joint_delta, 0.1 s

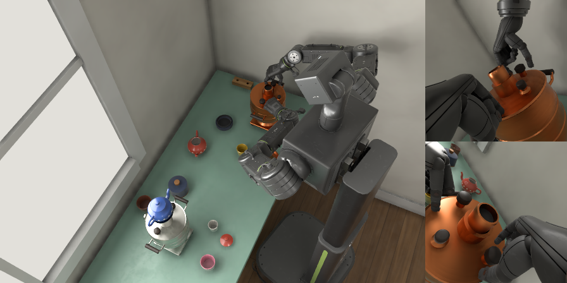R joints 33 64 -53 87 89 -40 -34, 506 -345 229, 0 0 -100, 77 64 0, 29, tips 12 10 105, 12 66 105, 5 37 62, -8 34 55, -18 33 50. L joints 39 -13 -95 68 -27 -64 101, 436 -248 212, 41 -29 -87, -87 17 -46, 0, tips 17 -37 67, 14 -41 105, 5 -37 62, -8 -34 56, -19 -33 50. Torso joints 922. Base. Camera -231 704 1748, 41 -35 -84, -74 -66 -9

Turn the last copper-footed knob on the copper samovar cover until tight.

R500500501498502499498495t500504499i500499500m500500500r500500500l500500500 L498499499492499505503500t500500500i500501500m500500500r500500500l500500501 B500500500
